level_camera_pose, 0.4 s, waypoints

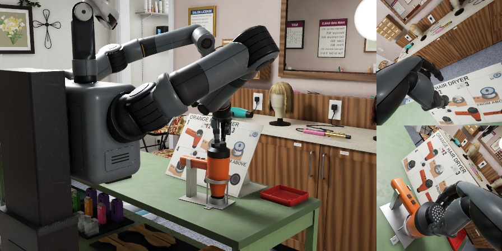R 110 323 1444, 1 100 0, 21 0 98, 45, tips 17 15 124, 26 76 124, 6 77 124, -13 42 57. L 124 154 1663, 0 100 0, -49 0 -87, 21, tips 17 -20 124, 26 -72 125, 6 -44 75, -13 -40 67. Base. Camera 1373, 0 18 98, 100 0 0
R527581611501600500521500598045t500500500i500500500m500500500r500500500 L531539666500600500451500413021t500500500i500500500m500500500r500500500 B500500500

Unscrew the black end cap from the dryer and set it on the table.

R528580611502600501470500595031t502534491i499482496m500481494r500500499 L531539666500600500451500413022m500501499
